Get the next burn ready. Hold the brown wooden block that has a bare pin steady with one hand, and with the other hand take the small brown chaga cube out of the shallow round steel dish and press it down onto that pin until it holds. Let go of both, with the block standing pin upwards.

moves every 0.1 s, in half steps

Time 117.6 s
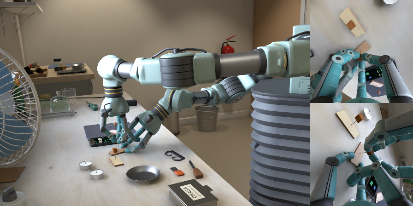C513 R472600504423557472443459571029t500472648i482490595m482509652e578566557 L466593499499600500405499470007t500509644i512494646m488495646e518530450

hold
Li488503494m512501494
hold
Lt500499500m512501495
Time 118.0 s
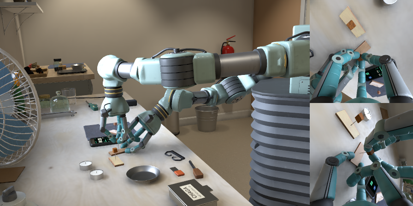C513 R472600504423557472443459571029t500472648i482490595m482509652e578566557 L466593499499600500405499470007t500509644i512494646m488495646e518530450

hold
L502500500
L502502500m513502494
L504504502
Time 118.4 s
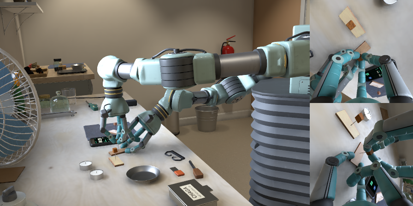C513 R472600504423557472443459571029t500472648i482490595m482509652e578566557 L466594499499600500405499470007t500509644i512494645m488495646e518530450

L504502502
L504502500
L502504500i488502494
Lm512501495
